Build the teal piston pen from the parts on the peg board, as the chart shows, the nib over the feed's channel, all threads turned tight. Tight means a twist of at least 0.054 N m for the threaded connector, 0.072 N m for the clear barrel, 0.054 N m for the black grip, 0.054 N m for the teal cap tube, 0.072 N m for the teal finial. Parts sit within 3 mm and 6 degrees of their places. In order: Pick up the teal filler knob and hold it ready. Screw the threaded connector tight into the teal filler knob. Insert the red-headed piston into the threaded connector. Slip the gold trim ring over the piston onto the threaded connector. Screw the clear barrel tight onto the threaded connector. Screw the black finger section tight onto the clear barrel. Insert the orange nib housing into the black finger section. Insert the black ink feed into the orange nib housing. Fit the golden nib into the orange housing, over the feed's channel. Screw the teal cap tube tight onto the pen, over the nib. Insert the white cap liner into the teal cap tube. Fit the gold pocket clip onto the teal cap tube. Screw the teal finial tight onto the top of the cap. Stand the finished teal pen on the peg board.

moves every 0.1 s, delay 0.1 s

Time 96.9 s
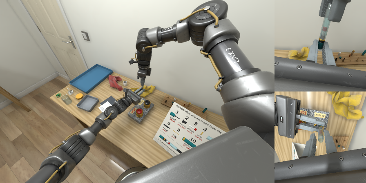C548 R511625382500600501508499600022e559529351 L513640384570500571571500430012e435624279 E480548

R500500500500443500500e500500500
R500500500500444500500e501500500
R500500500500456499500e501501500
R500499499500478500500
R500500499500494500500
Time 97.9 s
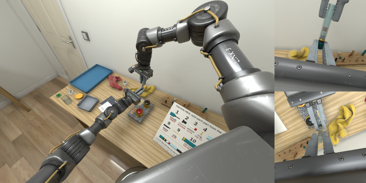C548 R511625382500600501432499573013e559530351 L513640384570500571571501430012e435624279 E480548

hold
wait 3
R500500500500524500500
R500500500500547500500
R500500500500556500500
R500500500500557500500
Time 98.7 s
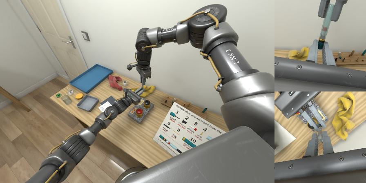C548 R511625382500600501480499598013e560533352 L513640384570500571571501430012e435624279 E480548

R500500499500556501500
R500500499500557501500e502504501
R500500499500557500500
R500500499500557500500e497499500
R500500499500557500500e499500500
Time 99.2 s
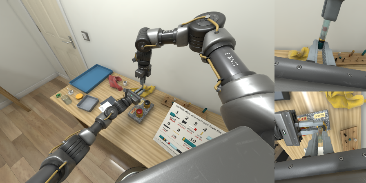C548 R511625382500600501575499566013e561536353 L513640383570500571571501430012e435624279 E480548

R500500500500556500500e499497499
R501500500500557501500
R501500499500557501500e500499500
R501500499499557500500
R500500499499557500500e497499500
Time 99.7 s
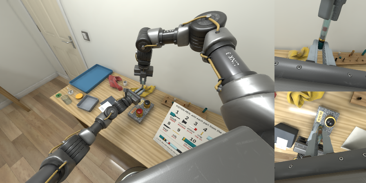C548 R511625382500600501595501469013e561536353 L513640383570500571571501430012e435624279 E480548

R500500499500556500500e498499500
R500500499500556500500e498499500
R500500499499557500500e499501500
R500500499499557500500e498501500
R500500500500557500500e499500500
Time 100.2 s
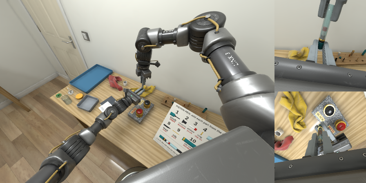C548 R511625382500600501520501402013e561536353 L513640383570500571571501430012e435624279 E480548

R500500500500556501500e500499500
R500500499500557501500e500500500
R501500499499557500500e498500500
R500500499499557500500e499500500
R500500499500556500500
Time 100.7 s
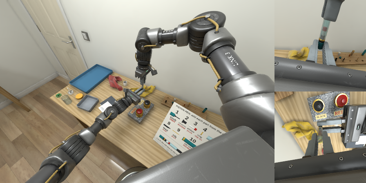C548 R511625382500600501433501426013e561536353 L513640383570500571571501430012e435624279 E480548

R500500499500557500500e502507501
R500501500499553501500e501501500
R500500500499534501500
R500500499500513500500
R500500499
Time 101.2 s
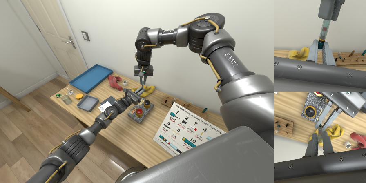C548 R511626382500600501400500499013e561537353 L513640384570500571571500430012e435624279 E480548

hold
R500500499500500500510
R500500499500500500509
hold
hold
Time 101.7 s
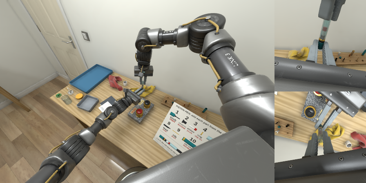C548 R511626382500600501400500499022e562537353 L513640384570500571571501430012e435624279 E480548

R500500500500496500500
R500500500500477500500
R500500500500456499500e496490498
R500499500500446499500
R500499500500443499500
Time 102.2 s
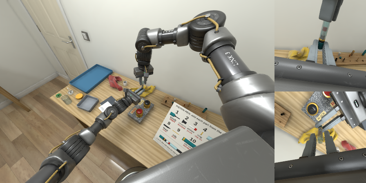C548 R511626382500600501415501448022e560534352 L513640384570500571571500430012e435624279 E480548

R499500499500443500500e495487497
R499500500500444500500
R501499500500443499500e498495499
R500499500500443499500
R500500500500443500500e500500500
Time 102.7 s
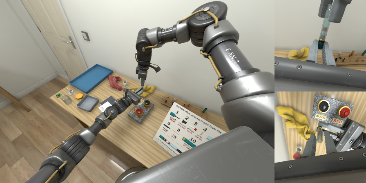C548 R511626382500600501492501400022e559530351 L513640384570500571571500430012e435624279 E480548

R500500500500443500500e500500500
R500500499500443499500e501501500
R500499499500443499500
R500500500500443499500e500500500
R500500500500443500500e501503501
